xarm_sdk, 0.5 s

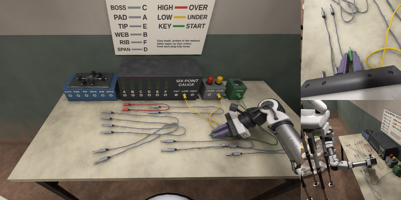R 686 -129 819, -19 63 -75, 96 27 -1, 12. Base. Head 20 44. Camera 248 28 1371, 68 24 -69, 34 -94 0
arm.set_servo_cartesian([685.6, -128.6, 818.5, -179.2, -41.1, 105.3])
arm.set_gripper_position(94)
base.move(0.0, 0.0, 0.0)
head.move(19.6, 43.6)

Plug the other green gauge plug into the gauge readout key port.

arm.set_servo_cartesian([700.7, -99.7, 870.3, -180.3, -41.0, 86.7])
arm.set_gripper_position(0)
base.move(0.2, 0.0, 0.0)
